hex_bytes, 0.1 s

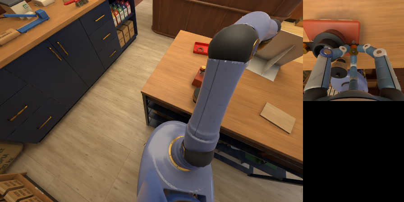R 433 496 434, 0 100 1, 50 1 -86, 19, tips 0 -18 146, 16 9 146, -14 8 146. Base. Head 8 62. Camera 628, 0 88 47, 100 0 0

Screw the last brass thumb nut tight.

7F97FE8067F77FAAADF8C800800800800800800800800800800800800800800
